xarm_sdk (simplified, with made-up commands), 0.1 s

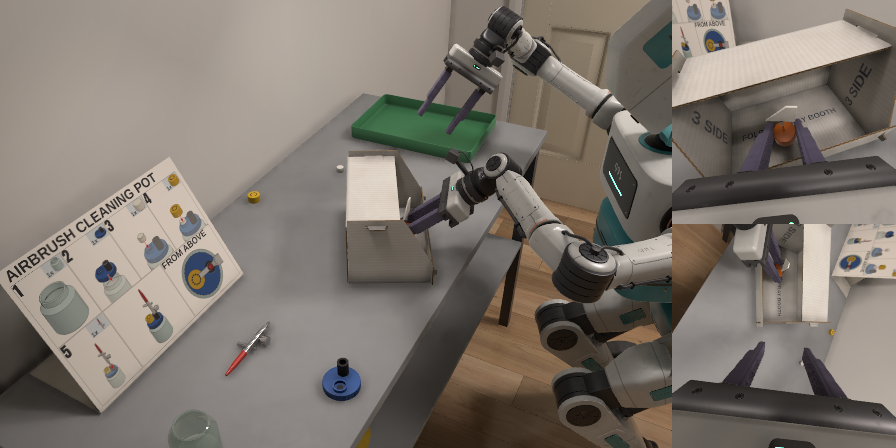R 540 -142 216, 55 17 -82, 84 -10 54, 70. L 614 78 58, 76 -10 -65, -13 -99 0, 38. Base. Camera 645 1230 919, 9 -80 -59, -100 -8 -4
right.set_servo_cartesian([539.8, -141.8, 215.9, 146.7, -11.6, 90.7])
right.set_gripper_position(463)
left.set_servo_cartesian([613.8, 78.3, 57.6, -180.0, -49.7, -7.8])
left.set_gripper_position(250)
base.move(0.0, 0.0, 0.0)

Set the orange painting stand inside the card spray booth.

right.set_servo_cartesian([539.8, -141.8, 215.8, 146.7, -11.6, 90.7])
left.set_servo_cartesian([635.9, 78.0, 37.5, -180.1, -49.9, -7.7])
left.set_gripper_position(185)
base.move(0.2, 0.0, 0.0)
